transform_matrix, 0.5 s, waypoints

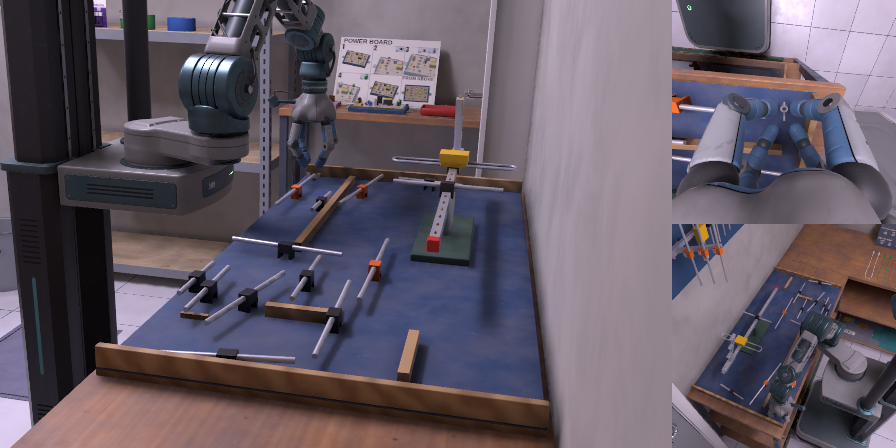R 298 331 62, 0 0 -100, 64 77 0, 29, tips 0 -25 157, 24 0 157, 0 24 158, -24 0 157. Base. Camera 696 -1388 445, -18 94 -29, 98 20 3
matrix: -0.765 0.644 -0.001 0.298 0.644 0.765 0.002 0.331 0.003 0.001 -1.000 0.062; gripper: 0.029; thumb: 0.000 -0.025 0.157; index: 0.024 0.000 0.157; middle: 0.000 0.024 0.158; ring: -0.024 0.000 0.157
base: 0.000 0.000 0.000

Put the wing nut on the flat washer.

matrix: -0.765 0.644 0.000 0.300 0.644 0.765 0.001 0.331 0.001 0.000 -1.000 0.049; gripper: 0.030; index: 0.025 0.000 0.157; ring: -0.025 0.000 0.157
